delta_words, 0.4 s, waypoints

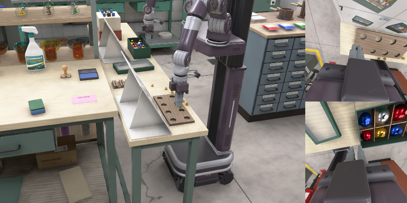R -13 708 2106, 0 100 1, -27 -1 96, 13. L 137 722 1266, 1 100 0, -27 0 96, 4. Base. Camera 841, 1 49 87, 100 -2 0

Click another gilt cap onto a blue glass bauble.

R left 1 down 1 away 1 tipaway 0 L right 0 cw 1 close 4 B494400501
